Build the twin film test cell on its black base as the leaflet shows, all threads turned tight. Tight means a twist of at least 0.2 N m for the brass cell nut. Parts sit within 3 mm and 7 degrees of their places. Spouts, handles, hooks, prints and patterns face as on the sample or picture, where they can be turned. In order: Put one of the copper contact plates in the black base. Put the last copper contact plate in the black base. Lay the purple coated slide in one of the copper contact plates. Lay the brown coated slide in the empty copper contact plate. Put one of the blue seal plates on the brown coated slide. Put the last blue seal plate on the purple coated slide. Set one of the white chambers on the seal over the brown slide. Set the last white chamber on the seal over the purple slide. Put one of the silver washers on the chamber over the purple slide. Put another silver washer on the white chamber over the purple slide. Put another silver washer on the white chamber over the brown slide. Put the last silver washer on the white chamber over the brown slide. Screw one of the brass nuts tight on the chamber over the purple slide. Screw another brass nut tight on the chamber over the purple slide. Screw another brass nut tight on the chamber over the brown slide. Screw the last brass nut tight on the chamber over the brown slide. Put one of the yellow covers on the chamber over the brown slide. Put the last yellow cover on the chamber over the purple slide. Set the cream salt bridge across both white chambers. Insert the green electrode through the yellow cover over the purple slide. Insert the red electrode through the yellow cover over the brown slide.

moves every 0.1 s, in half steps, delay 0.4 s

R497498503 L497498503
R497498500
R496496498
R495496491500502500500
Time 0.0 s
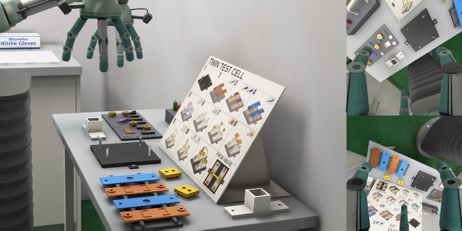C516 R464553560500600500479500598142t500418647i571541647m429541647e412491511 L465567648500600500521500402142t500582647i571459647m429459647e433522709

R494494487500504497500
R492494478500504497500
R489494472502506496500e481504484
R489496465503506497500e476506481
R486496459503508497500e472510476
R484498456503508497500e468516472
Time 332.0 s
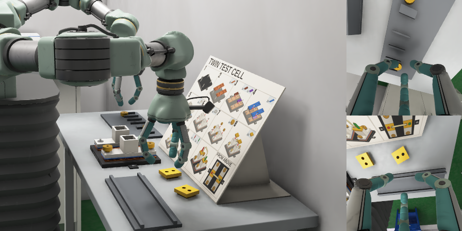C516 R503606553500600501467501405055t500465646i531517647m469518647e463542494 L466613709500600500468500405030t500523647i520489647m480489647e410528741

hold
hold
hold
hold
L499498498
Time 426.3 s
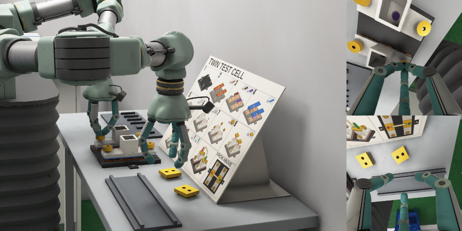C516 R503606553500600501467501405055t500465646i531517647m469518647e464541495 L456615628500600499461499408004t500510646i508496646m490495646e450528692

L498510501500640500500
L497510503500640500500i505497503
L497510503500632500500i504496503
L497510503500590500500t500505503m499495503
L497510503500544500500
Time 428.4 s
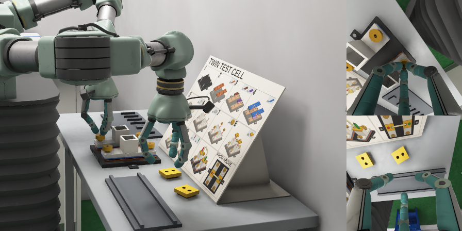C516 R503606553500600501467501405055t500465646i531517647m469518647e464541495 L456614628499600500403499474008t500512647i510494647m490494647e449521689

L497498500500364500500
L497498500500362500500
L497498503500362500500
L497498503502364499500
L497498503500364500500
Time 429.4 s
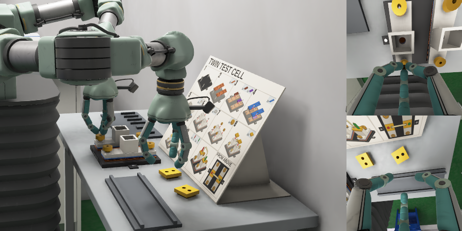C516 R503606553500600501467501405055t500465646i531517647m469518647e464541495 L456614628500600500578500437007t500511647i510495647m490494647e451532694

L497498503500364500500
L498498501500362500500
L497498500500362500500
L497500500500372500500
L496506501500412500500
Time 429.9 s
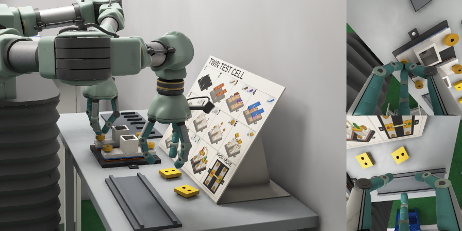C516 R503607553500600501467501405055t500465646i531517647m469518647e463541495 L456614628500600500591500541007t500511647i510495647m490494647e452539696

L496512501500466500500
L498512501500538500500
L498508501500594500500
L498508501500628500500
L498508501500638500500
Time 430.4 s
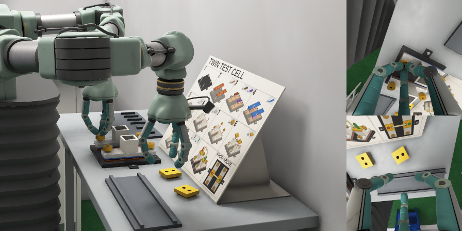C516 R503606553500600501467501405055t500465646i531517647m469518647e463541495 L456615628500600500522500597007t500511647i510495647m490494647e452547698

L497508503500640500500
L497506503500640500500
L497506503500640500500i502499501
L497506503500640500500t500502501
L497506503500640500500m499498501
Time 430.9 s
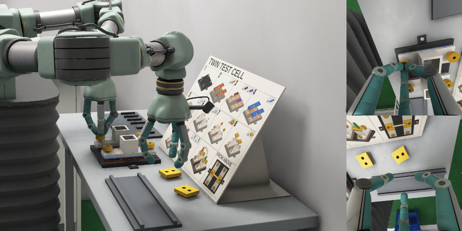C516 R503606553500600501467501405055t500465646i531517647m469518647e464541495 L456615628500600500585500553004t500510646i509495646m491495646e452542697

L498506501500640500500t500502502
L498506501500640500500t500503502i503500502
L498506501500640500500m499497502
L497508503500640500500i504500502
L497508503500640500500t500504502
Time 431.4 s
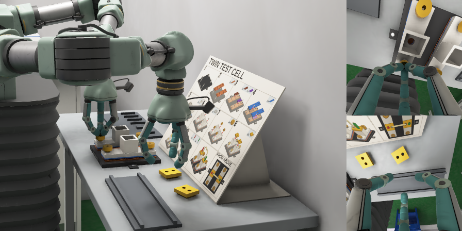C516 R503606553500600501467501405055t500465646i531517647m469518647e464541495 L456615628500600500579500439004t500510646i508494646m491495646e451533694

L497508503500640500500
L498508501500640500500t500504502i505500502
L498508501500640500500t500505502
L498508501500640500500
L497508503500640500500m498497502
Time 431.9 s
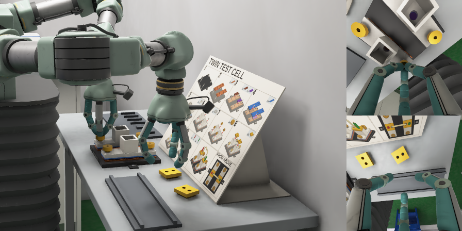C516 R503606553500600501467501405055t500465646i531517647m469518647e464541495 L456615628500600500493500400004t500510646i508495646m491495646e450528692

L498508501500640500500t500505502m498496502e500484484
L497508503500638500500i505498502e500484484
L497508503500638500500
L497508503500640500500
L497508503500632500500
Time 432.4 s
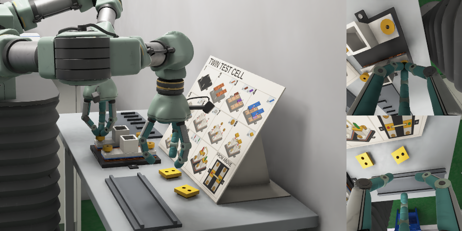C516 R503606553500600501467501405055t500465646i531517647m469518647e464541495 L456615628500600500408500462004t500510646i509496646m491495646e450523690

L497508503500592500500i504497502m497496502
hold
Li503497502
L497508503500504500500
Li503496502m496496502
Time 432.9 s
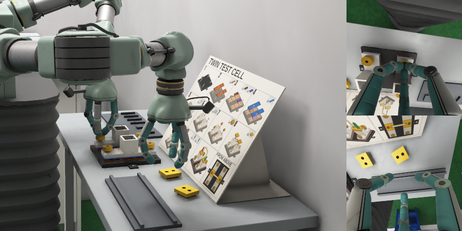C516 R503606553500600501467501405055t500465646i531517647m469518647e464541495 L456615628500600500421500562005t500511647i510496646m491495646e449519687

hold
L497500503t500505502
L498492501500494500500
L498490501500452500500t500502501m496497502
L498492501500406500500t500497499i501499501
L496496501500376500500i498502499m501502499
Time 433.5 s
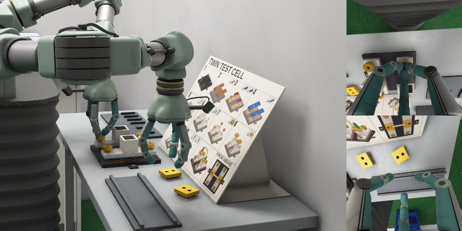C516 R503606553500600501467501405055t500465646i531517647m469518647e464541495 L456615628500600500428500570006t500511646i510495646m491494646e449518687

L496498501500366500500i497502498m503503498
L498498501500364500500t500498499
L498498501500362500500m502502499
L498498501500362500500i499501500
L497498503500362500500e502512506
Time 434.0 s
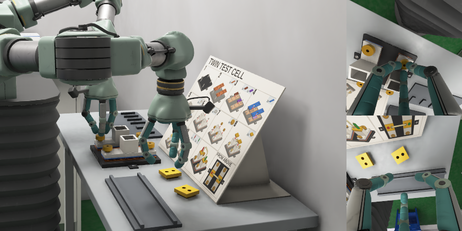C516 R503606553500600501467501405055t500465646i531517647m469518647e464541495 L456614628500600500402500518011t500512647i512493648m488492648e449519688

L497498503500364500500
L496498501500364500500
L496498501500364500500
L498498501502362499500
L498498501502362499500
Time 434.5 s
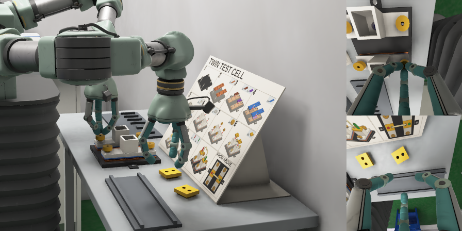C516 R503606553500600501467501405055t500465646i531517647m469518647e464541495 L457614628499600500449500414006t500511647i510494647m490494647e449522690

L497498500500362500500
L496498501499364498500
L496498501500364500500
L497498503500364500500
L498498501500362500500
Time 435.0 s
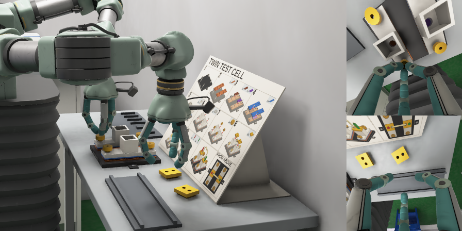C516 R503606553500600501467501405055t500465646i531517647m469518647e464541495 L457614628500600500554500416006t500511647i509495647m491494647e450527692

L498498501500362500500
L497498500500364500500
L496498501500364500500
L496498501500364500500
L496498501500362500500e502528506
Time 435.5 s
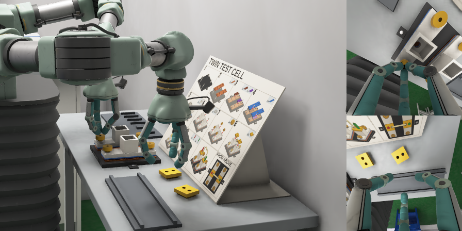C516 R503606553500600501467501405055t500465646i531517647m469518647e464541495 L456614628500600500600500498006t500511647i509495647m491494647e451532695

L497498500500370500500
L498506501500412500500
L498514501500466500500
L498514501500538500500
L496508501500594500500
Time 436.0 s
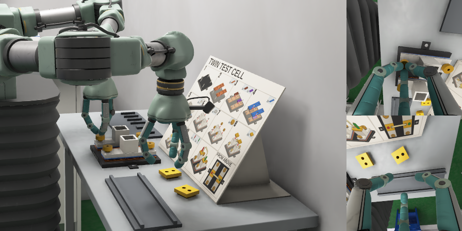C516 R503607553500600501467501405055t500465646i531517647m469518647e463541495 L456614628500600500547500588006t500511647i509495647m491494647e452540697

L497508503500628500500
L498508501500638500500t500501501i502500501
L498508501500640500500
L498508501500640500500t500502501
L497508503500640500500i503500501m499499501
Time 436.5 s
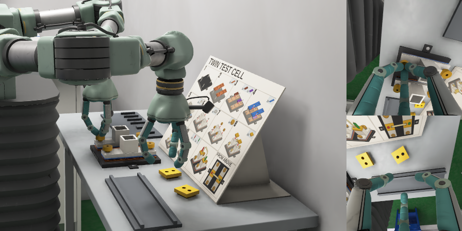C516 R503606553500600501467501405055t500465646i531517647m469518647e463541495 L456615628500600500554500584004t500510646i508495646m491495646e452541696

L497508503500640500500m499498501
L497508503500640500500
L498508501500640500500t500503502i504500502
L498508501500640500500m499498502
L498508501500640500500t500504502
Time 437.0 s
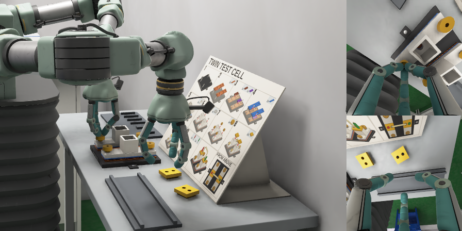C516 R503606553500600501467501405055t500465646i531517647m469518647e464541495 L456615628500600500599500490004t500510646i508495646m491495646e451534694

L497508503500640500500
L498508501500640500500t500505502m498498502e499478483
L498508501500640500500i504499502
L498508501500640500500m498497502
L498508501500640500500t500505502i505499502
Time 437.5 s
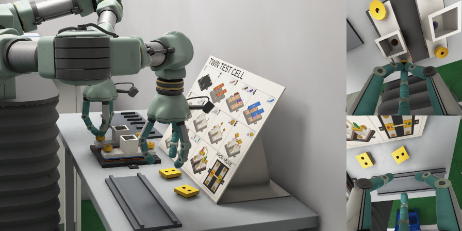C516 R503606553500600501467501405055t500465646i531517647m469518647e464541495 L456615628500600500536500407004t500510646i509495646m491495646e450527692

L498508501500640500500
L497510500500640500500
L497510500500640500500m497496502
L496510501500640500500
L496510501498640501500
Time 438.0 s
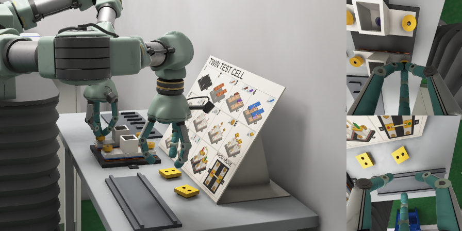C516 R503606553500600501467501405055t500465646i531517647m469518647e464541495 L456615628500600500433500426005t500511646i509495646m491495646e450522689

L497510503498640501500i505498502
L497510503500630500500
L497510503500590500500m497495502
L497508503500544500500
L497508503500514500500
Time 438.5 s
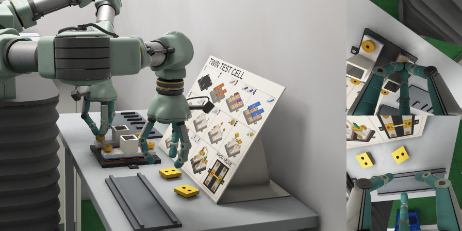C516 R503606553500600501467501405055t500465646i531517647m469518647e464541495 L456616628500600500404500526005t500511646i509495646m491495646e449519687

hold
Lm496496502
Lt500505502
L497500503t500505503
L497492503500494500500i504497503
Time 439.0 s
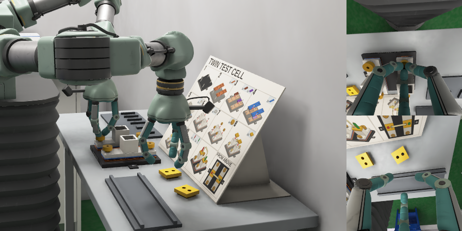C516 R503606553500600501467501405055t500465646i531517647m469518647e464541495 L456616628500600500428500569006t500511646i510495646m491494646e448517686

L497492500500454500500m496497502
L497492500500406500500t500498499i501498501m499500500e502500499
L497496500500374500500t500496498i497501499m502503499e503504500
L497496503500366500500i496502498
L497498503500364500500
L498498501500364500500
